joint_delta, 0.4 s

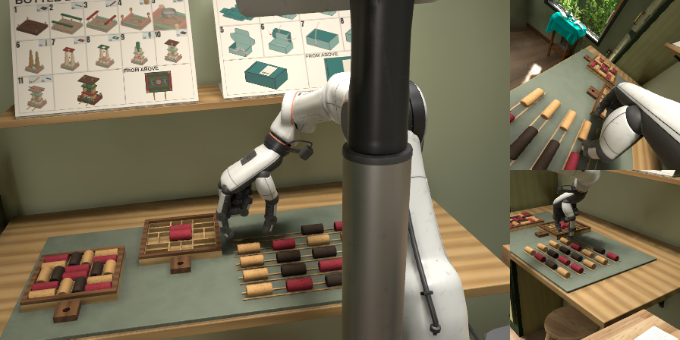R joints 3 23 85 14 87 -123, 634 103 72, 0 0 -100, 13 99 0, 40, tips 21 24 177, 21 109 178, 9 62 105, -14 58 94, -30 55 84. Torso joints 425. Base. Camera -401 340 629, 90 -23 -36, -27 -96 -6

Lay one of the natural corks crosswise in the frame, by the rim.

R499512515514473494493t500507500i500495500m500500499r500500499l500500500 B500500500
